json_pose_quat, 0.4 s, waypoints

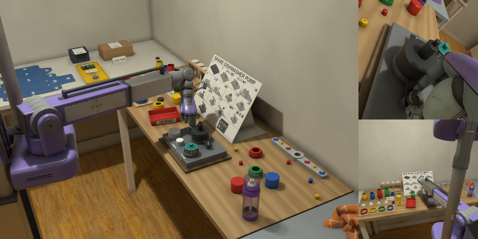R 669 135 915, 1 0 -100, -21 -98 0, 4, tips 13 29 121, 16 65 123, 7 32 74, -8 28 67, -17 31 58. Base. Camera 207 -1366 1856, 22 84 -50, 96 -28 -5
{"arm": {"position": [0.669, 0.135, 0.915], "rotation": [0.002, -0.994, 0.108, -0.004], "gripper": 0.004, "thumb": [0.013, 0.029, 0.121], "index": [0.016, 0.065, 0.123], "middle": [0.007, 0.032, 0.074], "ring": [-0.008, 0.028, 0.067], "little": [-0.017, 0.031, 0.058]}, "base": [0.000, 0.000, 0.000]}

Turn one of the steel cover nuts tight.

{"arm": {"position": [0.668, 0.135, 0.914], "rotation": [0.001, -0.993, -0.119, -0.001], "gripper": 0.008, "thumb": [0.013, 0.025, 0.121], "index": [0.015, 0.068, 0.123], "middle": [0.007, 0.032, 0.075], "little": [-0.016, 0.031, 0.058]}}
